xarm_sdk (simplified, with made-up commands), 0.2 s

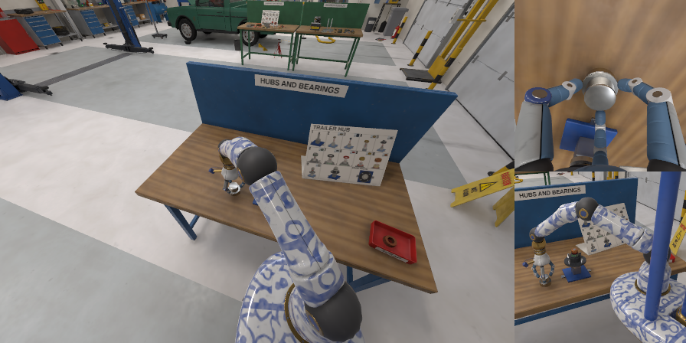R 547 313 49, 0 0 -100, 90 -43 0, 60, tips 0 -38 147, 33 19 147, -33 19 146. Base. Camera 19 156 760, 67 4 -75, 6 -100 0
arm.set_servo_cartesian([547.3, 312.7, 48.9, -179.8, 0.1, 64.8])
arm.set_gripper_position(359)
arm.move_thumb(0.0, -38.3, 146.8)
arm.move_index(32.8, 18.8, 146.9)
arm.move_middle(-32.8, 19.1, 146.2)
base.move(0.0, 0.0, 0.0)

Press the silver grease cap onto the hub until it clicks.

arm.set_servo_cartesian([547.4, 312.9, 43.6, -179.9, 0.0, 64.8])
arm.set_gripper_position(363)
arm.move_thumb(0.0, -38.4, 146.9)
arm.move_index(33.1, 18.8, 147.0)
arm.move_middle(-32.9, 19.2, 146.1)
base.move(0.1, 0.2, 0.0)
